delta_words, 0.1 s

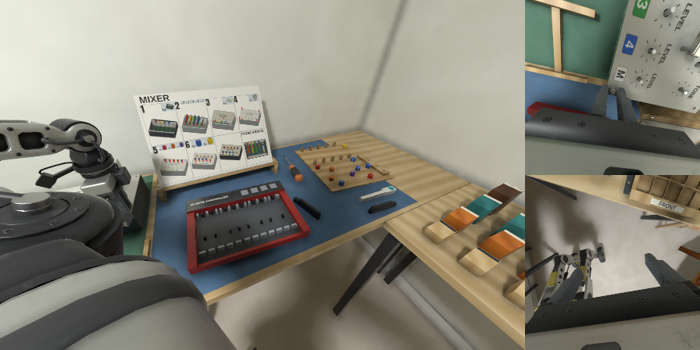R 475 210 -154, 0 100 0, 77 0 -64, 110. L -376 359 329, 0 100 0, -40 0 92, 17. Base. Head 40 37. Camera 458, 0 61 80, 100 0 0

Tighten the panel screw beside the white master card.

L right 0 ccw 26 close 17 B500500500
